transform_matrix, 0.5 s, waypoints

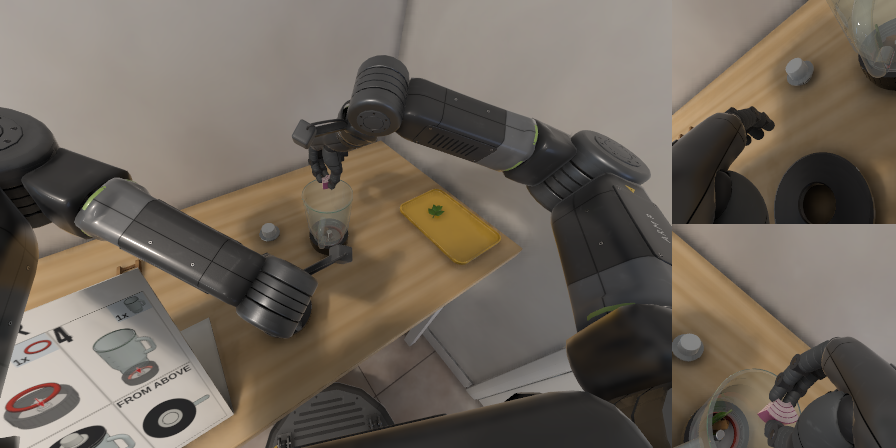R 478 -66 208, 0 0 -100, 91 42 0, 14, tips 15 33 123, 24 62 124, 7 63 125, -10 43 56, -22 42 51. L 309 59 81, 0 0 -100, -91 -42 0, 96, tips 15 28 113, 21 -122 114, 4 -122 115, -13 -122 111, -28 -117 92. Base. Head -10 49. Camera 73 -14 543, 64 -11 -76, -17 -99 0
right matrix: -0.417 0.909 -0.001 0.478 0.909 0.417 -0.002 -0.066 -0.002 -0.002 -1.000 0.208; gripper: 0.014; thumb: 0.015 0.033 0.123; index: 0.024 0.062 0.124; middle: 0.007 0.063 0.125; ring: -0.010 0.043 0.056; little: -0.022 0.042 0.051
left matrix: 0.422 -0.906 0.003 0.309 -0.906 -0.422 0.000 0.059 0.001 -0.002 -1.000 0.081; gripper: 0.096; thumb: 0.015 0.028 0.113; index: 0.021 -0.122 0.114; middle: 0.004 -0.122 0.115; ring: -0.013 -0.122 0.111; little: -0.028 -0.117 0.092
base: 0.000 0.000 0.000
head: -0.170 0.850

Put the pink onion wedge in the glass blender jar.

right matrix: -0.421 0.907 -0.002 0.476 0.907 0.421 0.003 -0.065 0.004 -0.001 -1.000 0.161; gripper: 0.000; thumb: 0.015 0.050 0.117; index: 0.023 0.055 0.122; middle: 0.006 0.053 0.121
left matrix: 0.423 -0.906 0.003 0.309 -0.906 -0.423 0.001 0.059 0.001 -0.003 -1.000 0.081; gripper: 0.095; thumb: 0.015 0.029 0.113; ring: -0.012 -0.121 0.112; little: -0.028 -0.118 0.092
